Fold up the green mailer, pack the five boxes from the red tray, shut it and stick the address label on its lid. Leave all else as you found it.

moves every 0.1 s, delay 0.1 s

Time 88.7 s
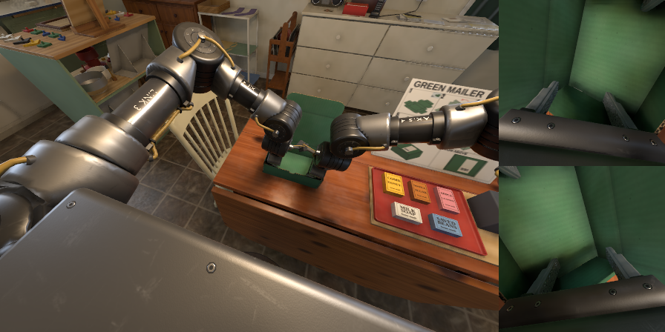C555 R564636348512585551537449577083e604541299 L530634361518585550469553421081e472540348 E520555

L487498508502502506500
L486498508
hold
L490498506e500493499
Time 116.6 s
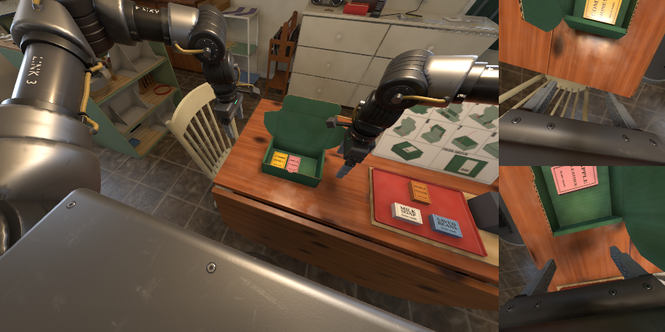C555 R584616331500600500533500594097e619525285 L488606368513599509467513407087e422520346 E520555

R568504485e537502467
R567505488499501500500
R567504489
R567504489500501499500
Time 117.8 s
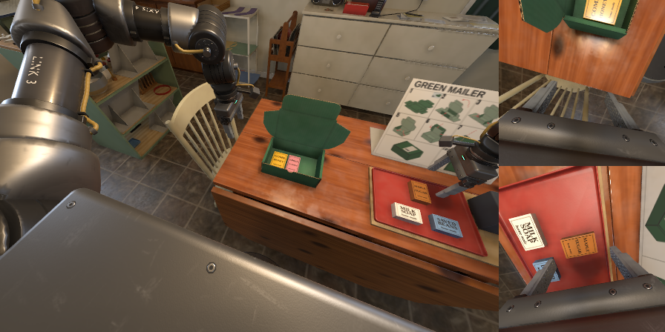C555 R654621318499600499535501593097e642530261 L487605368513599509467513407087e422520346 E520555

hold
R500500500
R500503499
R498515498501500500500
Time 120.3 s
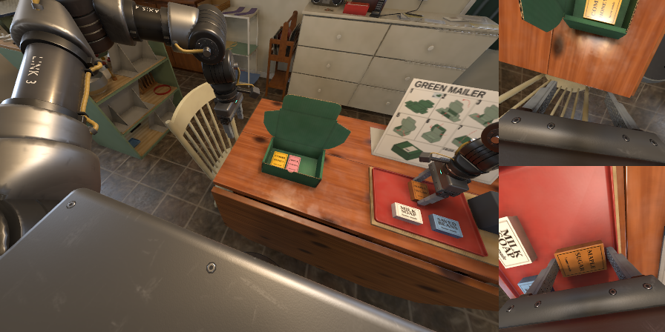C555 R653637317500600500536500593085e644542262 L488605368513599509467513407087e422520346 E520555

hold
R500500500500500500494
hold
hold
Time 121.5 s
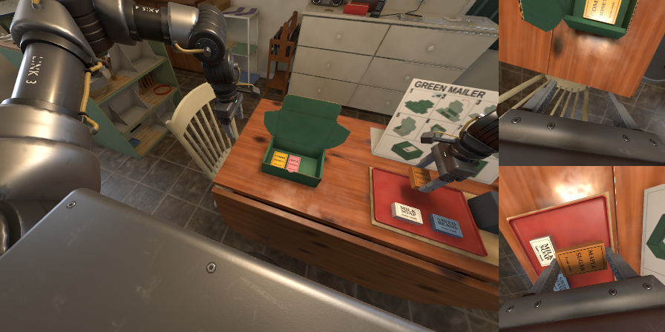C555 R633617320500600500536500593079e641529262 L488605368513599509467513407087e422520346 E520555

R437498512500499500500e480490525
R435499512e475487528
R434497511e473491529
R435498511e472498530
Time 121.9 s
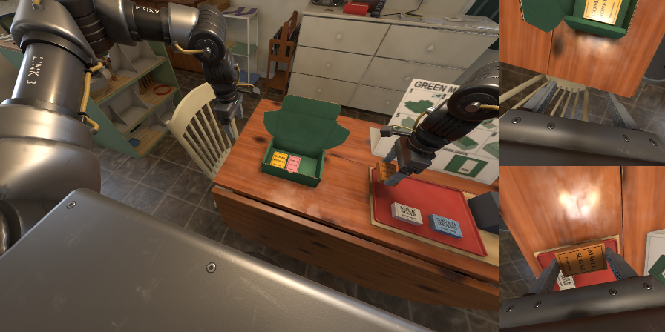C555 R606616325501600500535499594079e631525274 L488605368513599509467513407087e422520346 E520555

R436499513500499501500e468499532
R438500515e463500533
R439501518e459502533
R438503521e455505533
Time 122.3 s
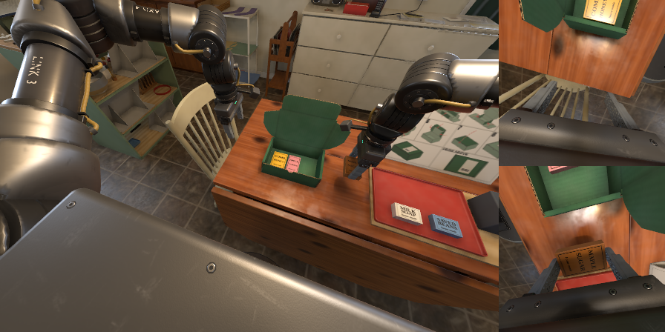C555 R580616332500600500534500594079e616525287 L488605368512599509467513407087e422520346 E520555

R443508525e451508532
R446515531
R462514525
R483507512
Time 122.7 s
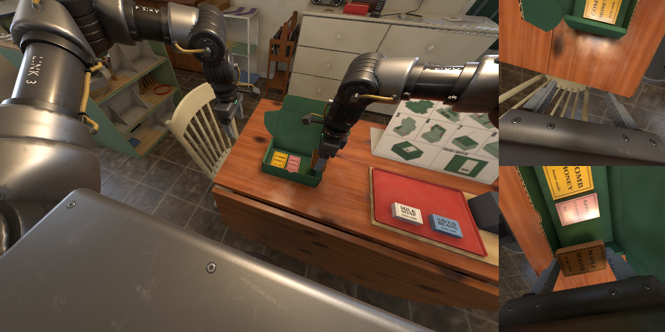C555 R558621342500600500534500594079e596530299 L488605368513599509467513407087e423520346 E520555

hold
R502499499
hold
hold
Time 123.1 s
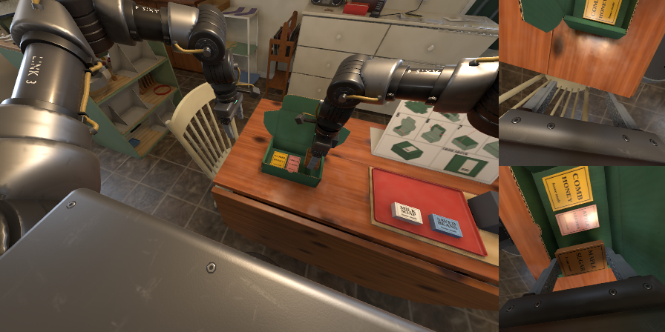C555 R557621343500600501534500594079e595531300 L487605368513599509467513407087e422520346 E520555

hold
R500500501
hold
hold
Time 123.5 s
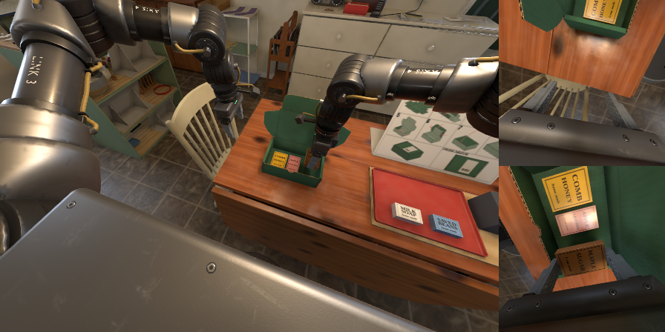C555 R558622344500600500534500594079e595531300 L488605368513599509467513407087e422520346 E520555

hold
R500519499
R501537498499499500500
R501542498
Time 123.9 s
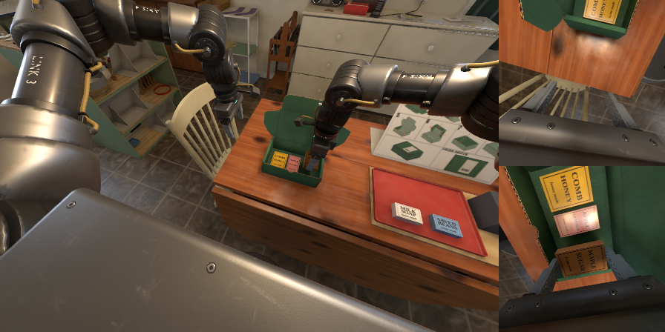C555 R558629343500600500534500594079e595536301 L488605368513599509467513407087e422520346 E520555

R501534499
R500523499
R499513500
R499506500
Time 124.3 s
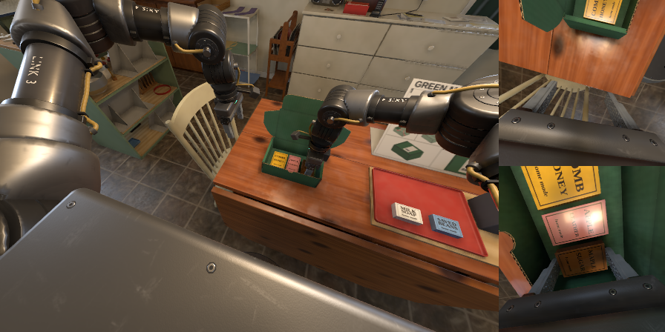C555 R558640343500600499534500594079e594544302 L488605368513599509467513407087e422520346 E520555

hold
hold
R500500501
hold
hold
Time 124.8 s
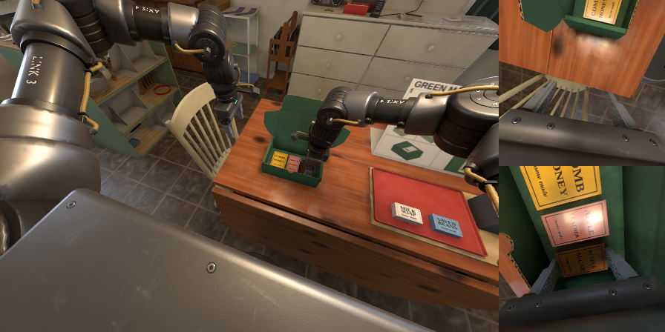C555 R558640343500600500534500594079e594544302 L488605368513599509467513407087e422520346 E520555

hold
R500500500500500500510
R500500499500500500508
hold
R500500500
hold
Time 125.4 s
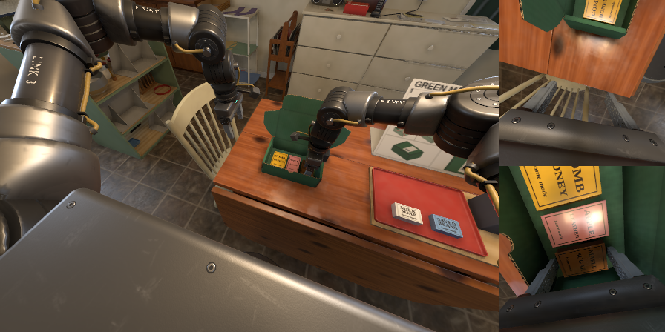C555 R558640343500600500534500594087e594544302 L488605368513599509467513407087e422520346 E520555

R500493499
R501483499
R503467498
R505453495
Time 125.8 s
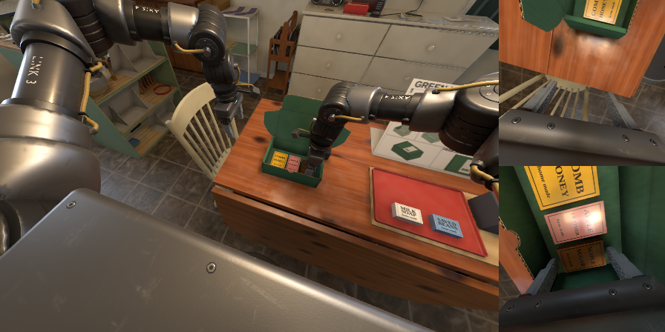C555 R558633343500600500534500594087e596539301 L488605368513599509467513407087e422520346 E520555

R516452488
R528462480e529462478
R542477476e535469474
R550487476e541481471
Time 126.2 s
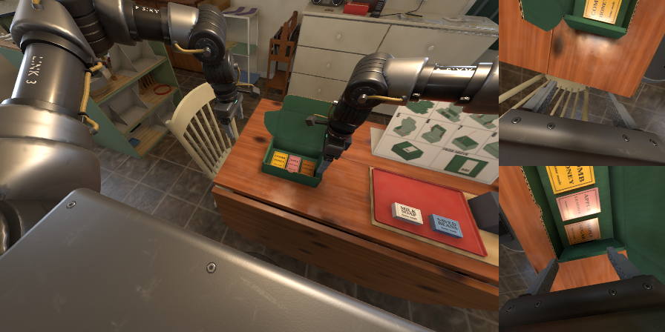C555 R569617336500600500533500594087e607525293 L488605368513599509467513407087e422520346 E520555

R554495476e544493469
R555499475e542498468
R554502472e541500465
R550504469e538501464
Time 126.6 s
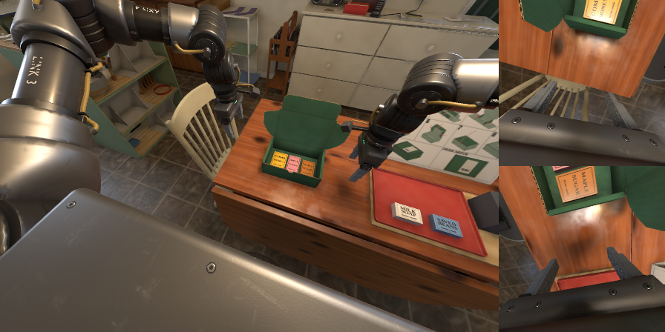C555 R592616325500600500534500594087e625523279 L488605368513599509467513407087e422520346 E520555

R549505467500501500500e536502462
R550505466
R550506466
R550506466499501499500
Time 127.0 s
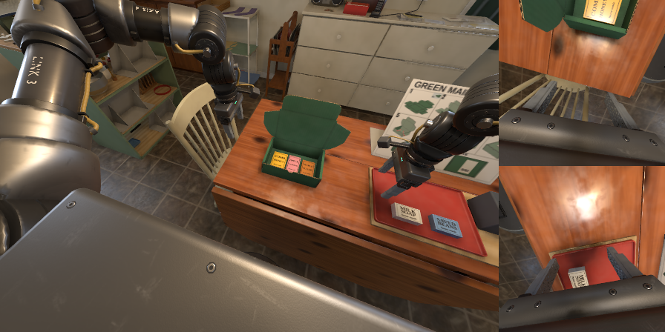C555 R613618311500600500534500594087e640525262 L488606368513599509467513407087e422520346 E520555

R549505466
R548505467
R533503477500501500500
R514502490
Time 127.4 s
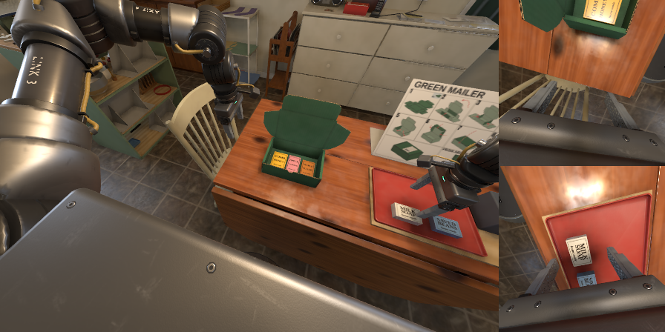C555 R631620298500600500536500593087e649529245 L487606368513599509467513407087e422520346 E520555

R502500499
hold
hold
hold
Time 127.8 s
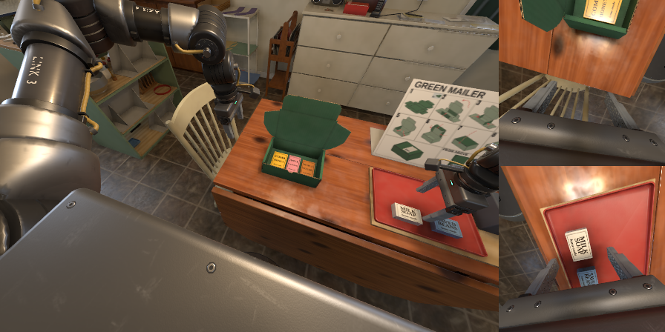C555 R631620298500600500536500593087e650529244 L488606368513599509467513407087e422520346 E520555

R500500499
R500500499
hold
hold
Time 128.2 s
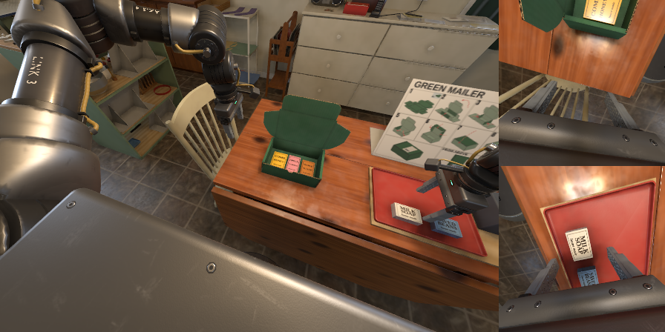C555 R631621298500600500536500593087e649529244 L488606368513599509467513407087e422520346 E520555

hold
R499514498500500500494
R497529497
R497534497
R499529499501500500494
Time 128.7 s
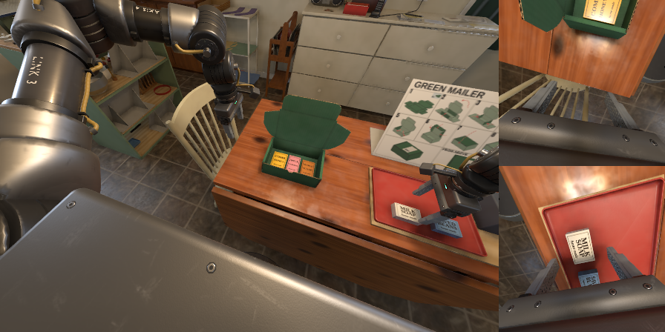C555 R631628297500600499536501593081e650534246 L488606368513599509467513407087e422520346 E520555

R499523500
R500518500501500500494
R500510500
R500503500500500500497
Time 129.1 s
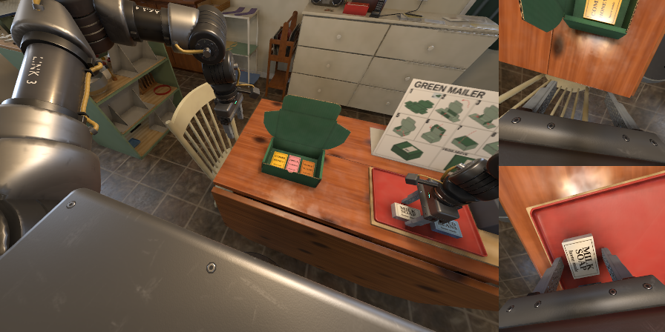C555 R631637297500600500536500593069e650539247 L488606368513599509467513407087e422520346 E520555

hold
hold
hold
R500500500500500500494
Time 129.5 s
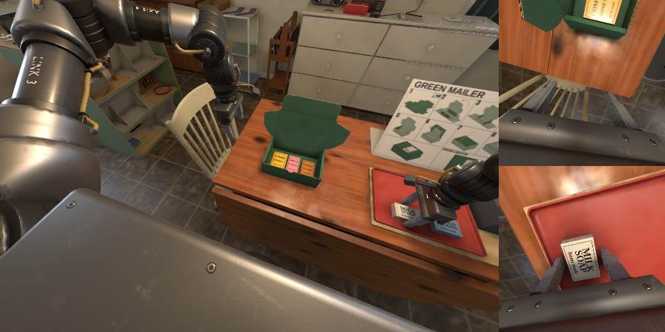C555 R631638297500600500536500593066e650539247 L488606368513599509467513407087e422520346 E520555

hold
R500500500500500500494
hold
R500500500500500500494
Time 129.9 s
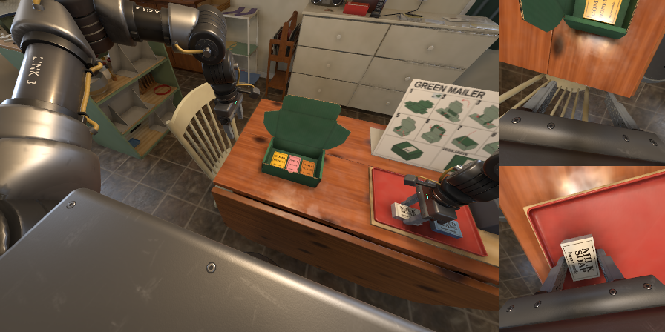C555 R631638297500600500536500593054e650539247 L488606368513599509467513407087e422520346 E520555

hold
R500500500500500500494
hold
R500498500
R500489500
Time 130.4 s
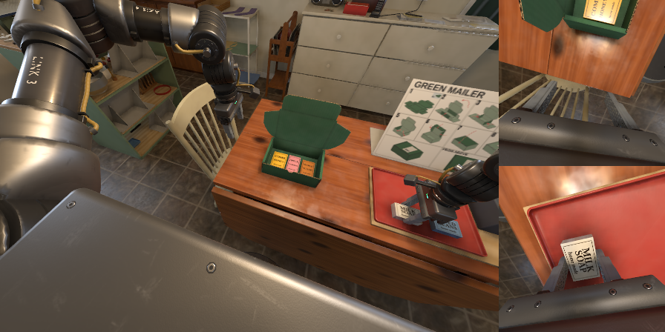C555 R631638297500600500536500593049e650539247 L488606368513599509467513407087e422520346 E520555

R498476502500501500500
R489462508e494476504
R478454515e488470513
R467461523e483474525
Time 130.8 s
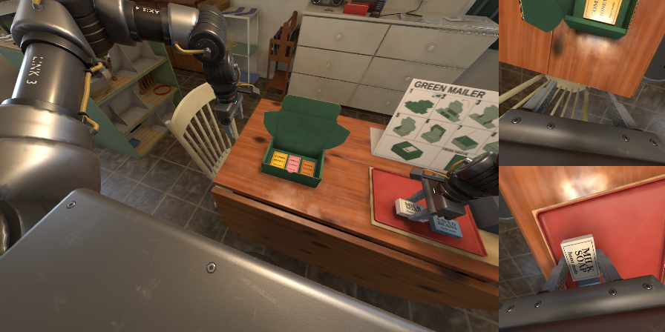C555 R627626299500600501537499593049e648530249 L487605368512599509467513407087e422520346 E520555

R459475529499499500500e478483536
R454489534e474491543
R451496536500499501500e469495546
R448498537e465496546
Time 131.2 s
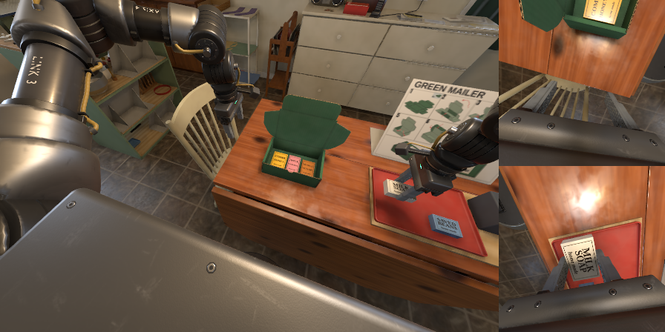C555 R610617312500600500536500593049e637525266 L488605368513599509467513407087e422520346 E520555

R447498537501499500500
R446498535501498500500
R445498532
R443500527
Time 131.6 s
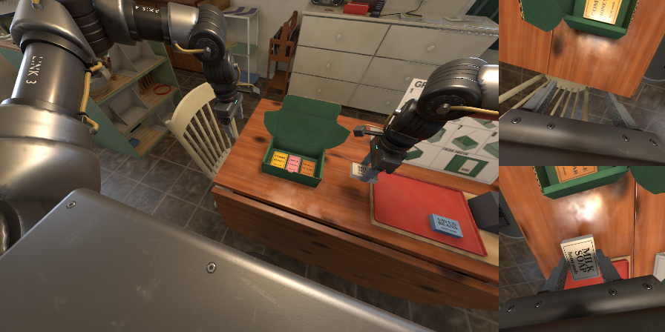C555 R588616327500600500534500594049e620525284 L488605368513599509467513407087e422520346 E520555

R442500524e453500533
R441502522500500500500e450500530
R441502523
R442506525
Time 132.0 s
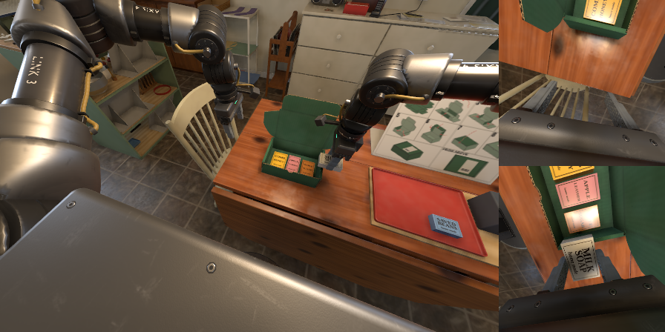C555 R563617337500600500534500594049e599526297 L488605368513599509467513407087e422520346 E520555

R444508527
R443511528
R447509527
R467506516
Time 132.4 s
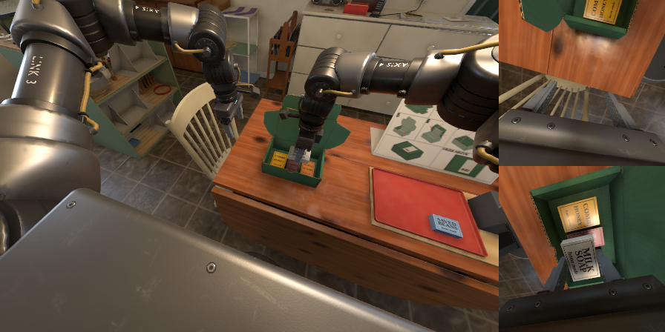C555 R539620349500600499534501594049e574532305 L488605368513599509467513407087e422520346 E520555

R488502506
hold
hold
hold
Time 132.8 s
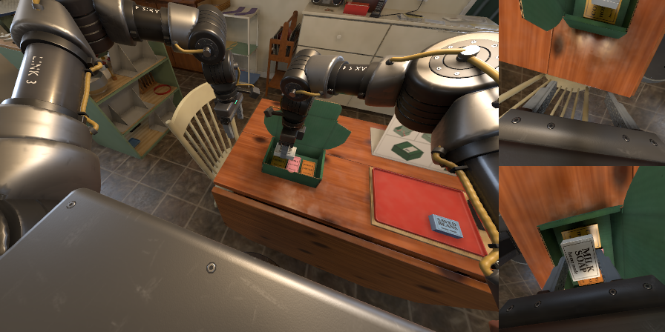C555 R534621352500600500534500594049e570533306 L487605368513599509467513407087e422520346 E520555

hold
R499499501
hold
R500500500
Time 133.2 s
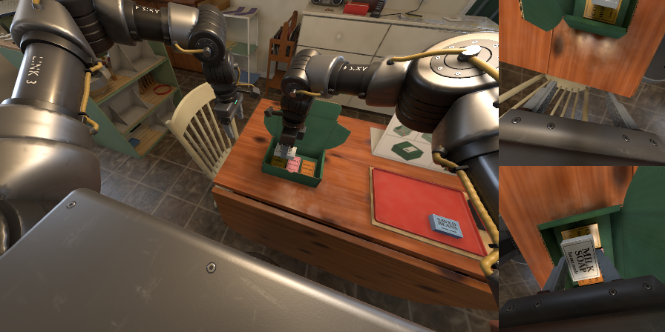C555 R534621352500600500534500594049e570533306 L488605368513599509467513407087e422520346 E520555

hold
hold
hold
R501510499
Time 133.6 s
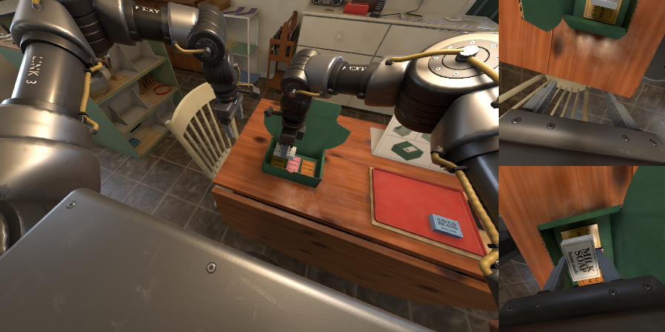C555 R534621352500600500534500594049e570533306 L488605368513599509467513407087e422520346 E520555

R502520499
R502528499e499517503
R501528500e499515502
R499523500
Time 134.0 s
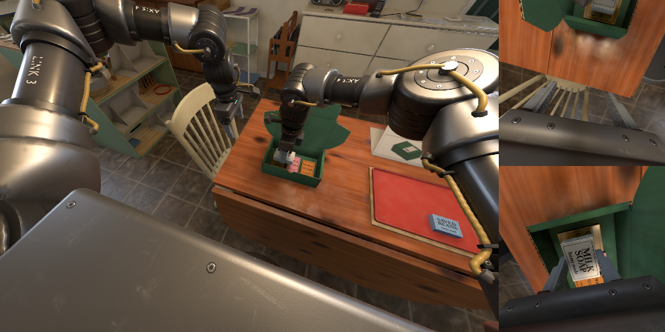C555 R534632352500600500534500594049e570539307 L488606368513599509467513407087e422520346 E520555

R500514500
R500507500
hold
hold
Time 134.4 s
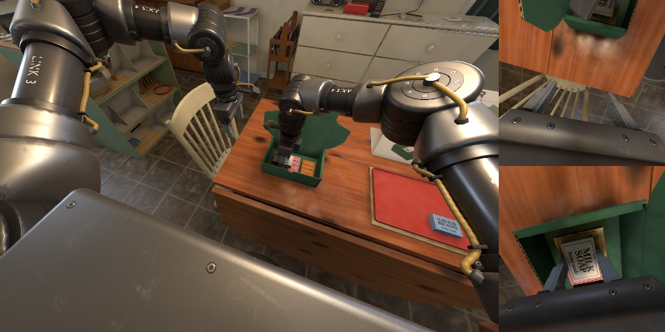C555 R534635352500600500534500594049e569542308 L488605368513599509467513407087e422520346 E520555

hold
R500500500
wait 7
R500500500500500500510
R500500500500500500508
hold
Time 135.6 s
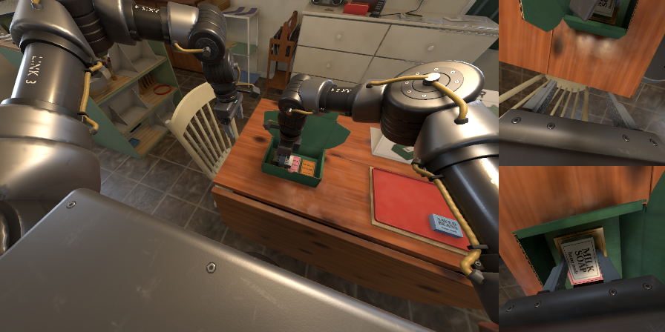C555 R534635352500600500534500594050e569541307 L488605368513599509467513407087e422520346 E520555

hold
R500498500
R500490500
R502480498
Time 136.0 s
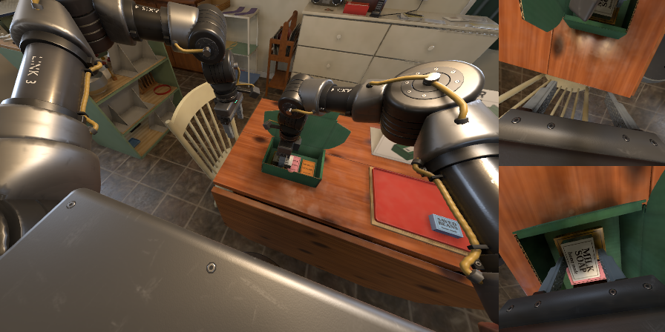C555 R534633352500600500534500594057e569540307 L488605368513599509467513407087e422520346 E520555

R510468494
R522462488
R538468481
R550480475
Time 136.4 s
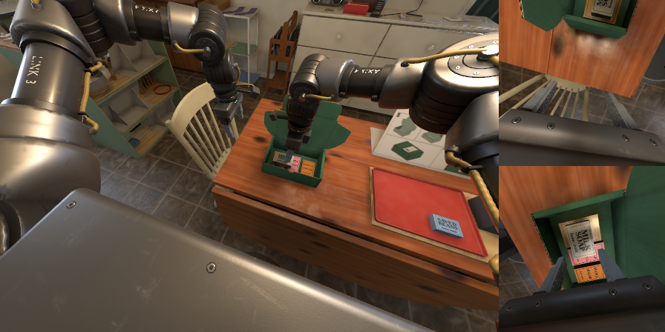C555 R543620347500600501534499594057e582530304 L488605368513599509467513407087e423520346 E520555

R556487473e558484479
R557490473e555487476
R558493475e553490473
R560497476e550494471
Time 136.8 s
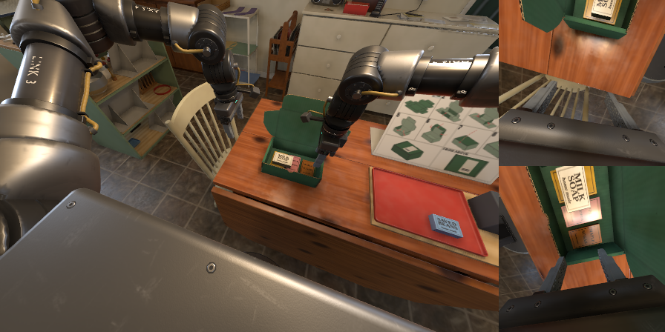C555 R566616336500600501534499594057e605525294 L488605368513599509467513407087e422520346 E520555

R560499478e547496469
R561501476e545499467
R558502473e543500464
R556502470e540500462
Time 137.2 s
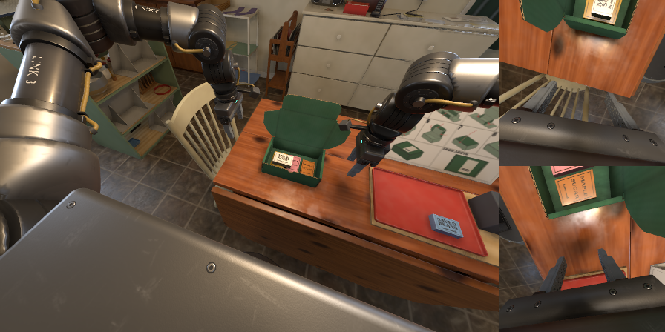C555 R591616326500600500534500594057e625524280 L488605368513599509467513407087e422520346 E520555

R556503468
R556504468
R556504468500501500500
R555504468e528504457
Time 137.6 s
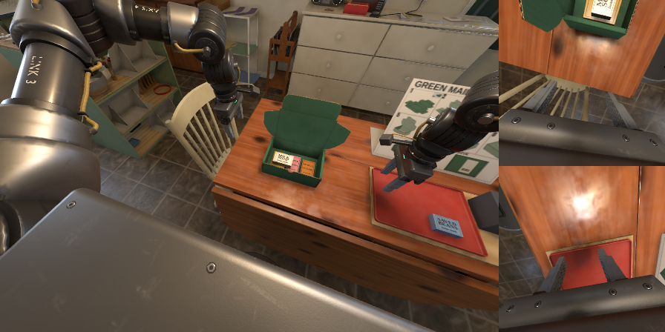C555 R615617313500600500534500594057e640526262 L488605368513599509467513407087e422520346 E520555

R554504468e524504457
R555504468e521505458
R555504468
R556504468500501499500
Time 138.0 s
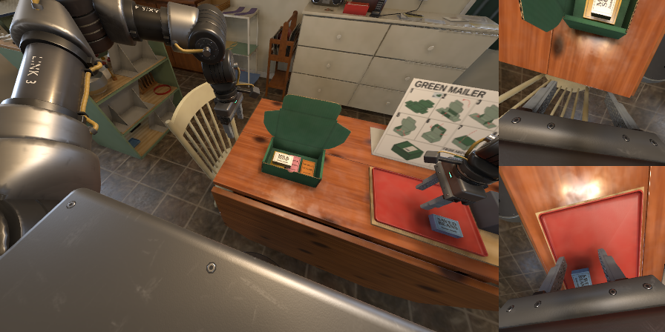C555 R638619299499600500535500594057e650528243 L488605368513599509467513407087e422520346 E520555

R555504468
R550503471
R529502483
R510501494
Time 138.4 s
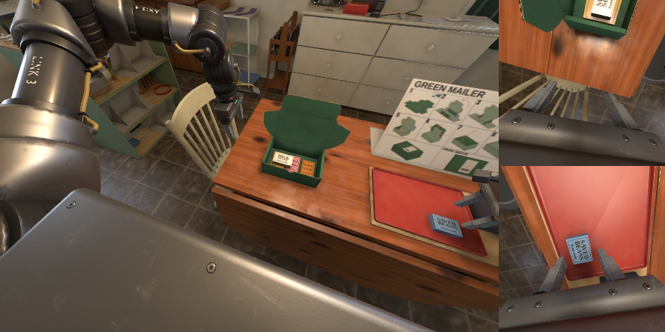C555 R657621288499600501536500593057e654532230 L487605368513599509467513407087e422520346 E520555

hold
R499499501
hold
hold
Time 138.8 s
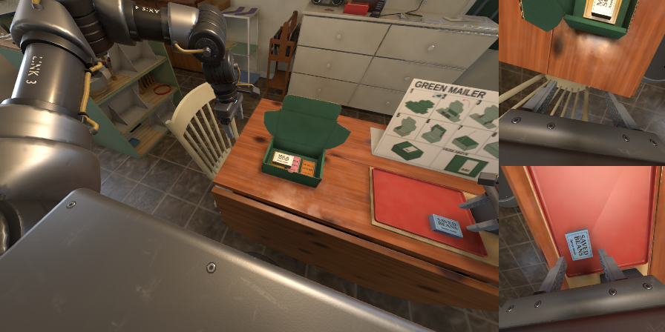C555 R657621288500600500535500594057e654532230 L488605368513599509467513407087e422520346 E520555

hold
R500499501
hold
hold
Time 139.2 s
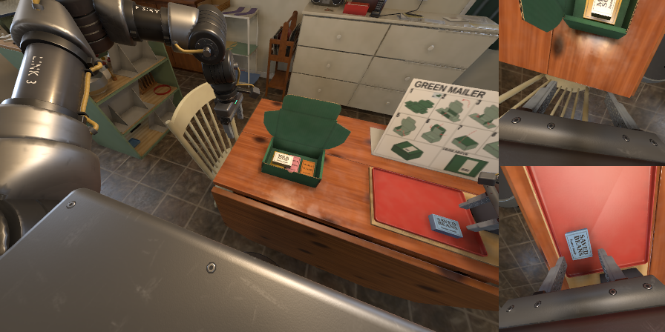C555 R657620288500600500535500594057e654532230 L488605368513599509467513407087e422520346 E520555

R500502499500500500510
R498515498499501500500
R496528497
R497531497
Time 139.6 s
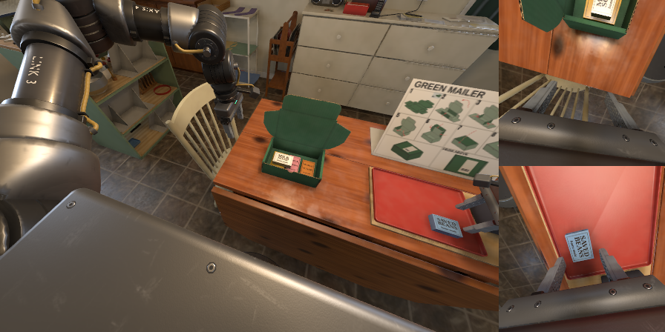C555 R656626287500600499536501593067e654535232 L488605368513599509467513407087e422520346 E520555

R499528499
R500523499
R500518500
R500510500
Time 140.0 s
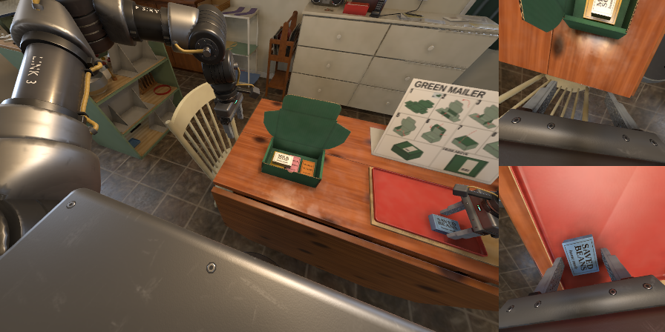C555 R656637287500600499536501593067e655540233 L488605368513599509467513407087e422520346 E520555

hold
hold
hold
R500500500500500500494
